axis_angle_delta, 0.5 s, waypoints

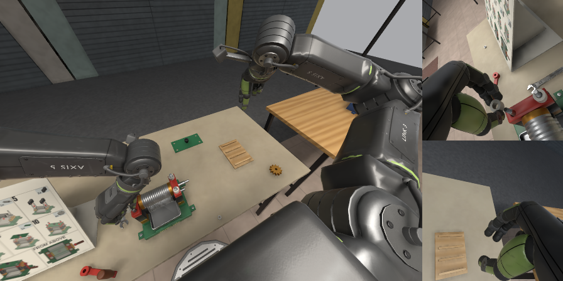R 414 -337 1156, 1 1 -100, 82 -57 0, 29, tips 15 24 125, 24 69 126, 6 69 125, -10 40 66, -22 39 59. L 325 114 992, 1 3 -100, -1 -100 -3, 12, tips 15 -33 124, 24 -60 125, 6 -60 125, -10 -43 56, -22 -42 51. Base. Head -28 47. Camera 93 -39 1422, 60 -32 -73, -47 -88 0

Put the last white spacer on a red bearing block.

right position: 0.0 0.0 0.0; thumb: 0.0 0.0 -0.1; index: 0.0 0.0 0.0; middle: 0.0 0.0 0.0; ring: 0.0 0.0 0.0; little: 0.0 0.0 0.0
left position: 0.4 -0.4 -0.5; rotation: -0.97 -0.22 0.03 0.6; gripper: 0.0; thumb: 0.1 -0.9 -0.2; index: -0.1 0.4 -0.1; middle: 0.0 0.4 -0.2; ring: 0.0 0.0 0.0; little: 0.1 0.1 0.0
base: 0.0 0.0 0.0
